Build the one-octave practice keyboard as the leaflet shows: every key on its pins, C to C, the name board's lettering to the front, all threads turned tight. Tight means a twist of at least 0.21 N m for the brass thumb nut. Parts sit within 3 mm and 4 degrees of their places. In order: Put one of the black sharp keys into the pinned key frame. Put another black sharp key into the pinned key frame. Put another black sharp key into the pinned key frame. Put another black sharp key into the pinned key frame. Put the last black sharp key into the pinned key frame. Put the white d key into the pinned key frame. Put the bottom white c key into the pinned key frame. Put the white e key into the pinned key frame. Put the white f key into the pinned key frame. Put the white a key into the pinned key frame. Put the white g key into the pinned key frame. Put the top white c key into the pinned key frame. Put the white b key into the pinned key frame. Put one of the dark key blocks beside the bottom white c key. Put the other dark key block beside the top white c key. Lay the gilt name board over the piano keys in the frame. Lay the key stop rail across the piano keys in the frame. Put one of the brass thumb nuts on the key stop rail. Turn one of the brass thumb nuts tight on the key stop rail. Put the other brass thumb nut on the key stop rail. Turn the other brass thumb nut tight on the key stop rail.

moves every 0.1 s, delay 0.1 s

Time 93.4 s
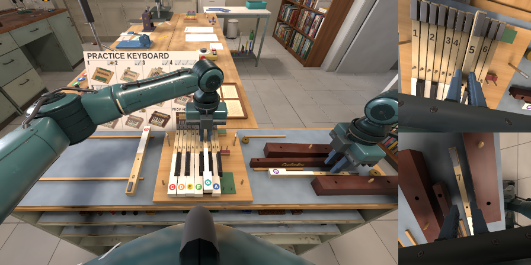C545 R597608319500600499500499400021e631537254 L503603341500600502600500501011e435554308 E500545

L500511500498500500500
L500508500498500500500
L500504500498500500500
hold
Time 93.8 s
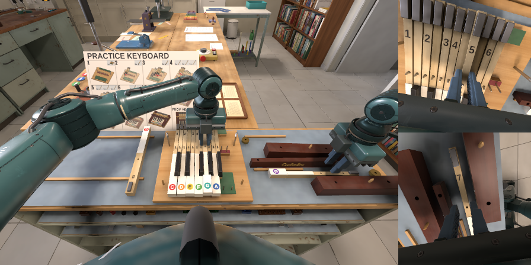C545 R597608319500600499500499400021e631537254 L503607341500600499600500501011e436555308 E500545

hold
L500502500500500500510
hold
hold
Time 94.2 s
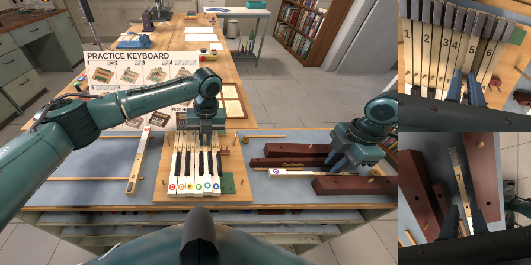C545 R597608319500600499500499400021e631537254 L503607341500600498600500501018e437555308 E500545

hold
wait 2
L499501500
L499499500
L500495500
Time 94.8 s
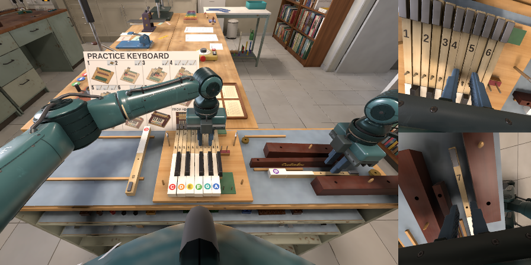C545 R597608319500600499500499400021e631537254 L503607341500600498600500501021e436555308 E500545

L500489500
L499486499
L494486498
L487489497500500500512
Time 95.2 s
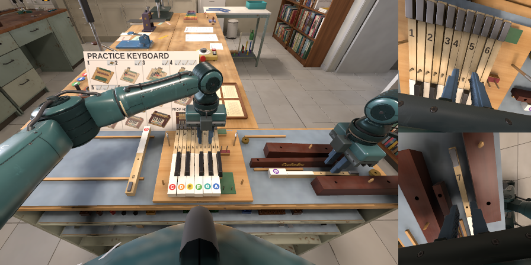C545 R597608319500600499500499400021e631537254 L503602341500600498600500501021e435553308 E500545

L474493493
L461496489
L453499487500500500500
L450500486501499500500e451498485
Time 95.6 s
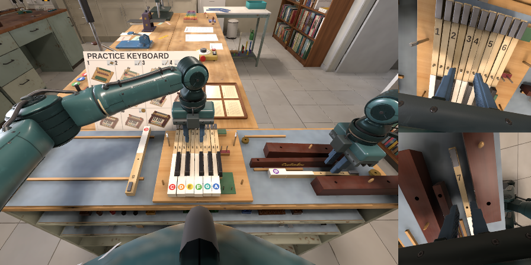C545 R597608319500600499500499400021e631537254 L489599337500600498600500501033e419553305 E500545

L449500485e452499481
L449501486e453499477
L449505486500500501500
L451509486
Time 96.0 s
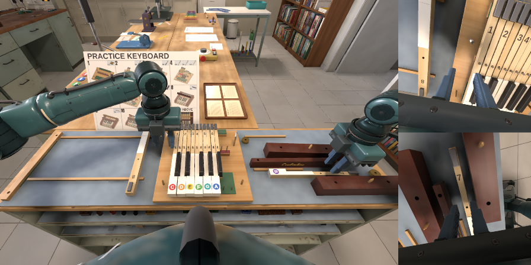C545 R597608319500600499500499400021e631537254 L467600330500600500600500502033e398553294 E500545

L457516488
L467522491500499500500
L481521495
L493515498
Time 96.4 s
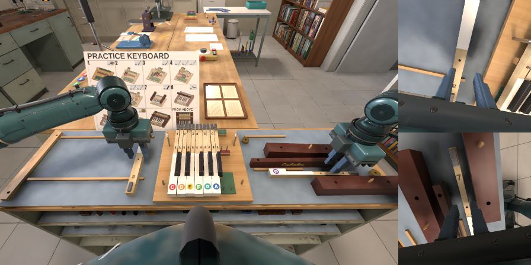C545 R597608319500600499500499400021e631537254 L450608325500600500600500503033e387555284 E500545

L499508500
hold
hold
hold
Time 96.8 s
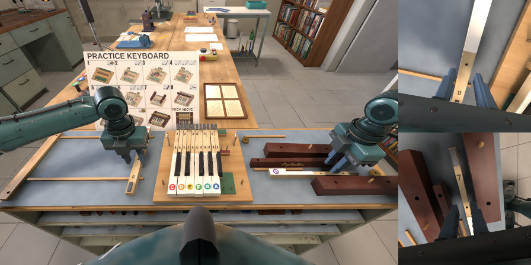C545 R597608319500600499500499400021e631537254 L449611325500600500600500503033e387556284 E500545

L500501500
L500504501500500501500
L500507501
L500509500
L499510500
